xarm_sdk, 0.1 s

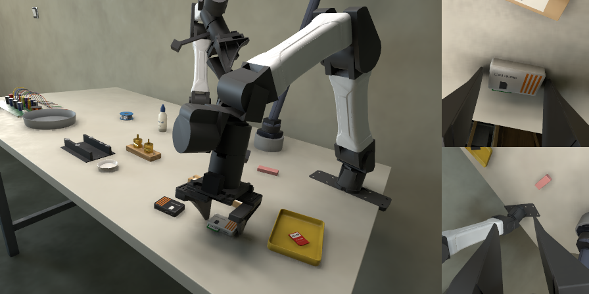R 231 -34 251, 2 67 -74, -32 -70 -64, 40. L 441 194 14, 18 5 -98, -26 96 0, 70. Camera 774 456 335, -70 -61 -37, -68 73 10
right.set_servo_cartesian([230.9, -34.2, 251.5, -139.2, 11.5, -14.8])
right.set_gripper_position(456)
left.set_servo_cartesian([440.6, 194.2, 14.3, -179.9, 10.6, -164.8])
left.set_gripper_position(796)

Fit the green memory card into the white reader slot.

left.set_servo_cartesian([438.7, 194.7, 17.5, -180.2, 10.0, -164.8])
left.set_gripper_position(842)
